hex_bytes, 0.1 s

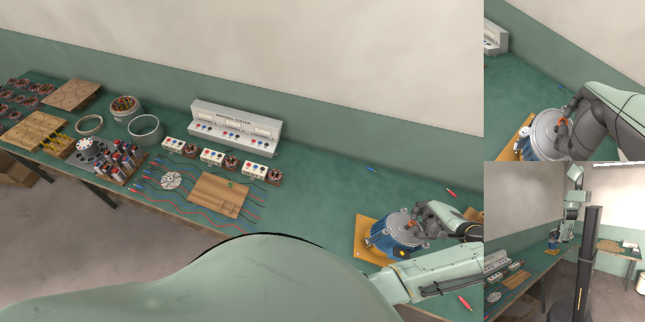R 569 705 247, -12 99 6, 35 -2 94, 6, tips 23 37 129, 24 72 130, 8 53 79, -13 50 70. Base. Head 19 54. Camera 923, 0 81 58, 100 0 0

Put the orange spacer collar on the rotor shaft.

7EF7FF866800800800FFF800800800800800800800800800800800800800800800800800
